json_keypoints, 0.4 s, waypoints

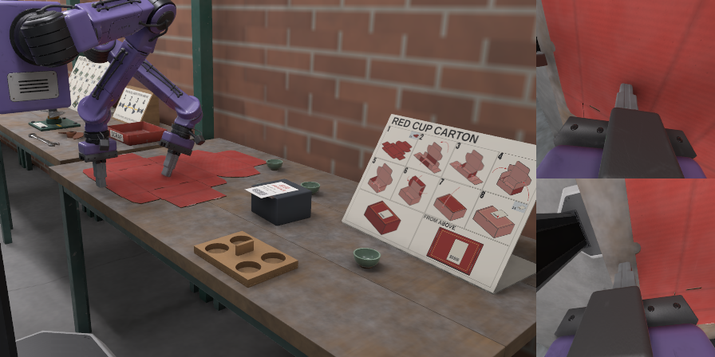R 238 -25 26, 0 0 -100, 100 1 0, 0. L 454 -25 16, -43 0 -90, 90 0 -43, 0. Base. Camera -324 -1426 509, 62 72 -31, 76 -65 2
{"right": {"points": [237.6, -24.9, 146.3, 227.5, -25.1, 26.3, 247.5, -25.0, 26.3]}, "left": {"points": [504.7, -25.8, 124.7, 462.7, -25.4, 11.9, 444.6, -25.3, 20.4]}, "base": [0.0, 0.0, 0.000]}

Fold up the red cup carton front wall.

{"right": {"points": [240.7, -26.2, 146.4, 230.2, -26.3, 26.4, 250.6, -26.2, 26.3]}, "left": {"points": [505.1, -25.1, 119.7, 463.4, -24.6, 6.7, 445.1, -24.6, 15.3]}, "base": [0.1, 0.0, 0.000]}
